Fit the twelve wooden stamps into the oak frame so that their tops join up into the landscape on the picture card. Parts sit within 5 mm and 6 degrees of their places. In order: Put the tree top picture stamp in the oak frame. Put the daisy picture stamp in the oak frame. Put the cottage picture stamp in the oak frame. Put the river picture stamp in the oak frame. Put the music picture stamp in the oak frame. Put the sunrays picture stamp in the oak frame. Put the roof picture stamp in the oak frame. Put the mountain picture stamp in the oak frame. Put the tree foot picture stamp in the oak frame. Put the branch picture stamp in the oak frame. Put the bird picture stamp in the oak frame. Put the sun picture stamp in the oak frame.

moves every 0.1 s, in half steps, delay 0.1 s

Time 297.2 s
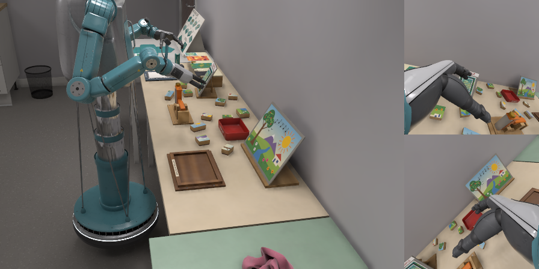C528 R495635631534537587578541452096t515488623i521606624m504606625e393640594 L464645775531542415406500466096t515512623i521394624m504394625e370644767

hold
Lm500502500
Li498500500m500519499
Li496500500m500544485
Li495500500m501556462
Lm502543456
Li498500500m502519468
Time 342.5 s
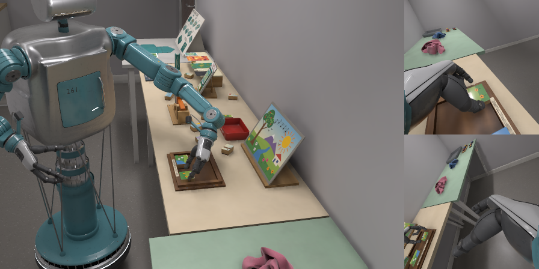C528 R392671517586536537521541411096t515488623i521606624m504606625e293673564 L495697550449585489478500598036t515489624i515418626m506457574e470638628

L535462551500472500500
L547470575498462501500i500497500
L552478588498456501500
L554482594498454501500e522470625
L549488598498454501500
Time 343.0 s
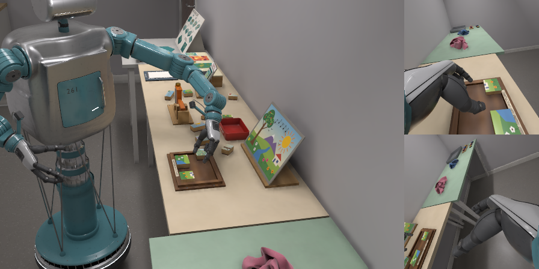C528 R392671517586536537521541411096t515488623i521606624m504606625e293673564 L507688567455585473449500586041t515492624i515415626m506457574e482635659

L546490600500454500500
L542494601501454502500
L539494600500454503500
L534496601500456503500
L531496604500458500500
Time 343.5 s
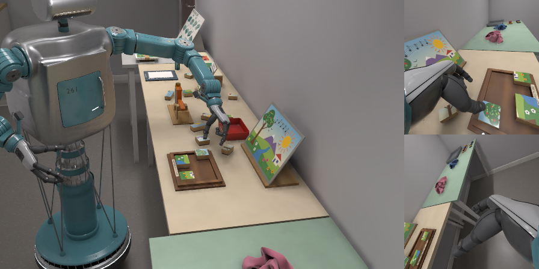C528 R392671517586536537521541411096t515488623i521606624m504606625e293673564 L519686593470585457417500556041t515492624i515415626m506457574e482626688

L528498606500458500500
L523498607501456502500
L522498608501456502500
L519498610500456500500
L513498612500456500500
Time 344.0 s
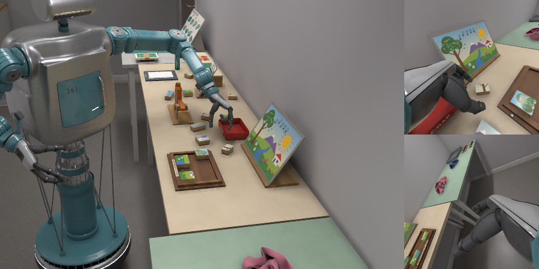C528 R392671517586536537521541411096t515488623i521606624m504606625e293673564 L527685622490585449402500519041t515492624i515415626m506457574e473622709

L507498614500456500500
L503500612500456500500
L498500613501458502500
L494500614501458502500
L491500613500456500500e456470537
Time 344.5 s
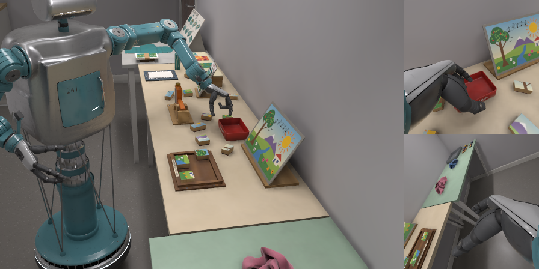C528 R392671517586536537521541411096t515488623i521606624m504606625e293673564 L528685653511585449402500479041t515492624i515415626m506457574e462613724

L485502612500456500500e453476534
L480502611500456500500
L474502610501458502500
L471502610501458502500
L467502608500456500500
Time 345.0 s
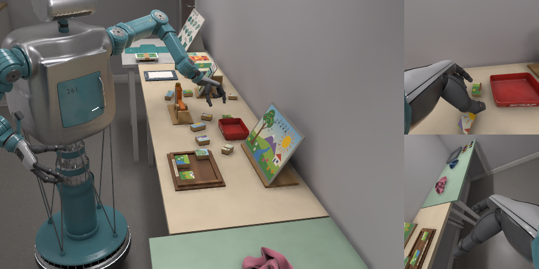C528 R392671517586536537521541411096t515488623i521606624m504606625e293673564 L524685684530585457418500442041t515492624i515415626m506457574e449605733

L463502606500456500500
L458502605501458502500
L453504601501458502500
L450504601500456500500e450494517
L446502599500456500500e437512522
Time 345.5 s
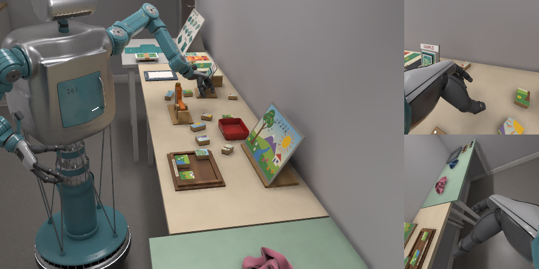C528 R392671517586536537521541411096t515488623i521606624m504606625e293673564 L513686713544585473448500415041t515492624i515415626m506457574e437599738

L442504597501456502500e425528523
L437506593501454502500e423536519
L433508588500454500500e428532513
L431510585500454500500e439518508
L429512582501454502500
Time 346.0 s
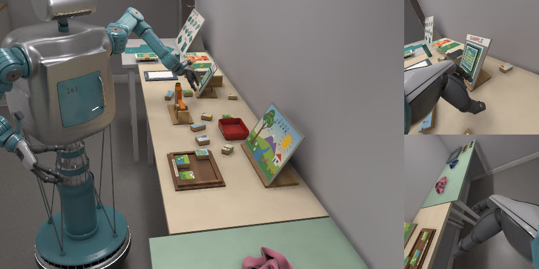C528 R392671517586536537521541411096t515488623i521606624m504606625e293673564 L497687739552585493488499401041t515492624i515415626m506457574e417605743

L433514574501456502500
L440518564500460500500
L453522551500468500500
L472526536500478500500
L488524521501486502500
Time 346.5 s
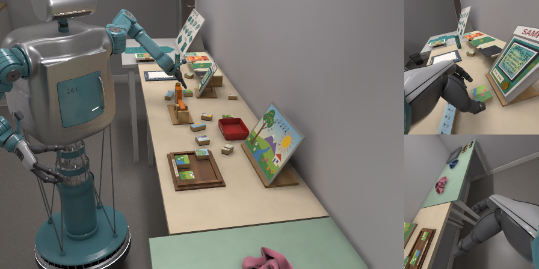C528 R392671517586536537521541411096t515488623i521606624m504606625e293673564 L481692757551585512523499403041t515492624i515415626m506457574e408607743

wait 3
L500500500
hold
hold
L500502500
hold
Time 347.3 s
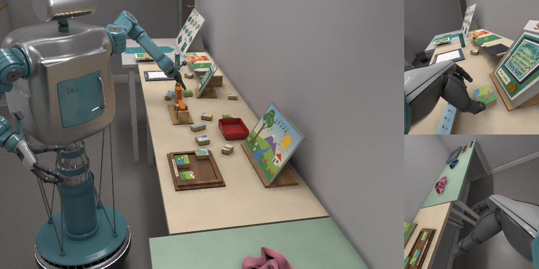C528 R392671517586537537521541411096t515488623i521606624m504606625e293673564 L480694759550586514527500404041t515492624i515415626m506457574e409609743

L500500500
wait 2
L506508501e498510501
L512516503e503524500
L518522504e507532500
L518524504t500498500i500502500e512530499
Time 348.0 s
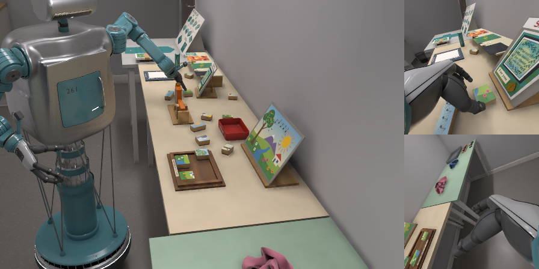C528 R392671517586536537521541411096t515488623i521606624m504606625e293673564 L481696759550586514527500404041t515492624i515415626m506457574e410612743

L517522503t500495500i500504500m500500499e512524499
L512520503t500497500i500502500m500499500e506526498
L507518502t500495500i500505500m500500501e500528497
L504516502i500505500m500500501e496522498
Lt500496500
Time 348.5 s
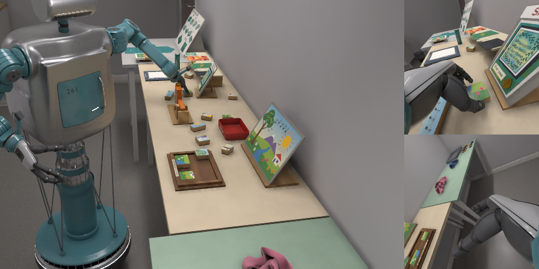C528 R392671517585537537521541411096t515488623i521606624m504606625e293673564 L485702760549586514527500404036t515488624i515418626m506456574e412619743

L500504500t500497500i500505500
Lt500501500i500501500
L500500500t501495499i501506499m500500499
Lt501489499i501512498m500500497
Lt501484498i501516497
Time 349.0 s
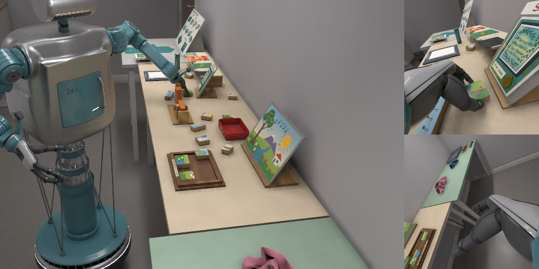C528 R392671517586537537521541411096t515488623i521606624m504606625e293673564 L485703760550586514527500404030t515485624i515423625m506456574e412621743

L500496500m500500497
L500472500t501483497i502516497m500500497
L503446498m500500497
L516428481497508500500m500500497
L533422461497520500500m500500497
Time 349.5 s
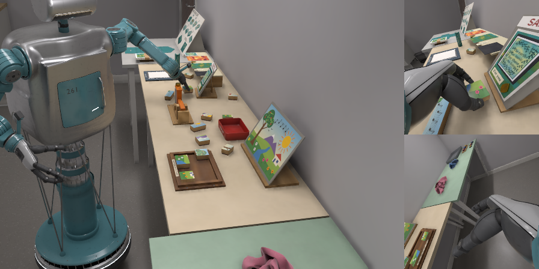C528 R392671517586536537521541411096t515488623i521606624m504606625e293673564 L486695759550586514527500404028t515484624i515424625m506456569e410618743

L551436438500530500500
L564454421502536499500m500500497
L567468409502538499500
L562478402500538500500m500500497
L557484399500538500500
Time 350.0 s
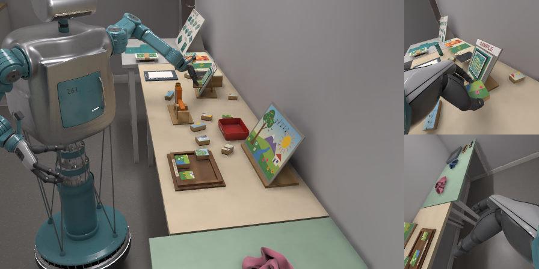C528 R392671517586537537521541411096t515488623i521606624m504606625e293673564 L501682739551586498497500400028t515484624i516424625m506456565e414612743

L555486395500538500500
L550488392500536500500m500499499
L544490391499534498500e558510488
L539492390499534498500e558510485
L535494388500532500500e565508480
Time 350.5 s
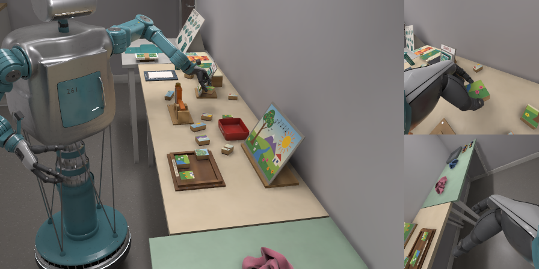C528 R392671517586536537521541411096t515488623i521606624m504606625e293673564 L514678710548586482464500407029t515484624i516424625m506455563e430612741

L531494383500532500500
L525494382499532498500
L518496383499530498500
L515498382500528500500
L511498380498528501500
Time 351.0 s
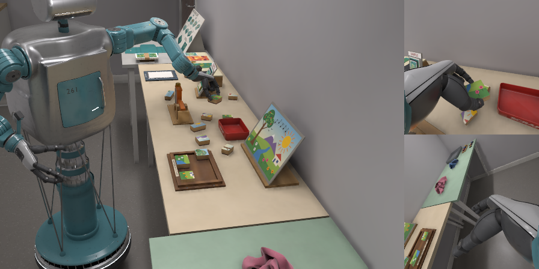C528 R392671517586537537521541411096t515488623i521606624m504606625e293673564 L521677678541586469439500421029t515484624i516424625m506455563e449614733

L507498381498528501500
L500500381500528500500
L495500382500526500500
L493500381500526500500
L487502381500524500500e558500423
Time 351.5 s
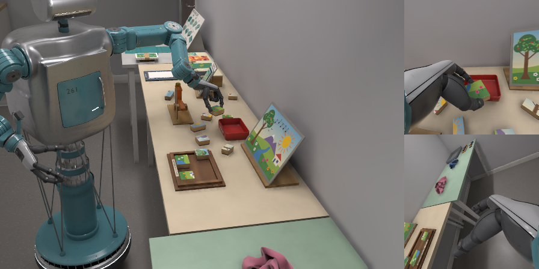C528 R392671517585537537520541411096t515488623i521606624m504606625e293673564 L521677645532586459421500439029t515484624i516424625m506455563e468615718

L481502383499524498500e553496419
L478502382499524498500e546500417
L472504384500522500500e541502411
L467504383500522500500e534506408
L463506386500520500500e528506410
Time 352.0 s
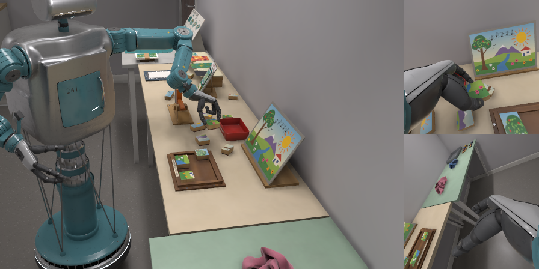C528 R392671517585537537520541411096t515488623i521606624m504606625e293673564 L515678613523586454410501457029t515484624i516424625m506455563e481615695

L457508387498520501500e521508403
L454510390498518501500e514510403
L451514392500518500500e506514404
L446520396499516498500e500518401
L442526401499514498500e492522404
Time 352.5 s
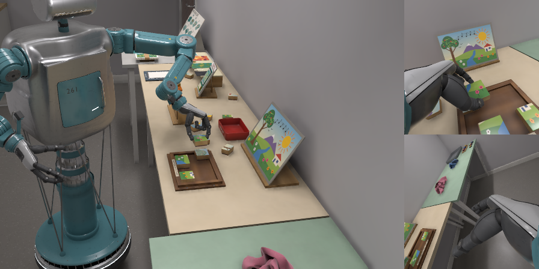C528 R392671517585537537520541411096t515488623i521606624m504606625e293673564 L503681582514586451404500474029t515484624i516424625m506455563e486617669

L447534417500510500500e486526416
L456540436498506501500e482530431
L472544461498504501500
L485540479
L494524492
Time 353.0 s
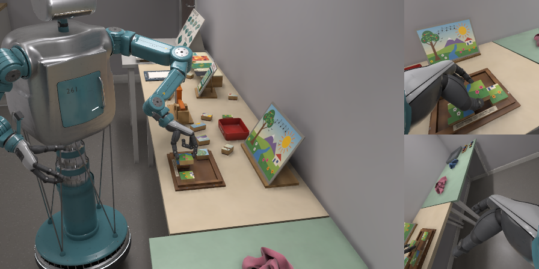C528 R392671517585537537521541411096t515488623i521606624m504606625e293673564 L491691565510586449402500480029t515484624i516424625m506455563e483625649

hold
hold
hold
L501502502
L503506500
L503508500
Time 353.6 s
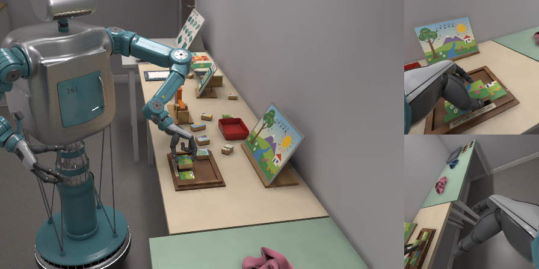C528 R392671517586536537521541411096t515488623i521606624m504606625e293673564 L491694564510586449402500480029t515484624i516424625m506455563e482627647

L502508499499500498500
L502510499
L500510500
L500508500
L500508500
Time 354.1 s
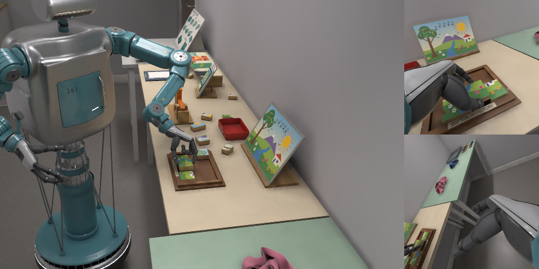C528 R392671517586537537521541411096t515488623i521606624m504606625e293673564 L491696564511585449402501480029t515484624i516424625m506455563e482629647

L500510500
L498510501
L500510500
L500508500
L500508500
